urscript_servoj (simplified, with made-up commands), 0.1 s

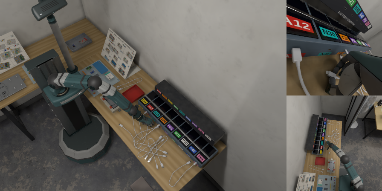R joints -35 69 73 1 0, 619 408 -4, 0 0 -100, 82 57 0, 4, tips 18 32 106, 19 59 107, 6 43 74. Torso joints 711. Base. Camera 1323 -139 1703, -46 34 -82, 63 78 -3
servoj([-0.6087, 1.2075, 1.2700, 0.0160, -0.0017])
rq_move(243)
set_thumb([0.018, 0.032, 0.106])
set_index([0.019, 0.059, 0.107])
set_middle([0.006, 0.043, 0.074])
set_torso([0.711])
set_base([0.000, 0.000, 0.0000])

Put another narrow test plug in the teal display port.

servoj([-0.6089, 1.2096, 1.2682, 0.0172, -0.0020])
rq_move(254)
set_thumb([0.018, 0.036, 0.104])
set_index([0.019, 0.056, 0.105])
set_middle([0.006, 0.043, 0.072])
set_base([0.000, 0.000, 0.0004])
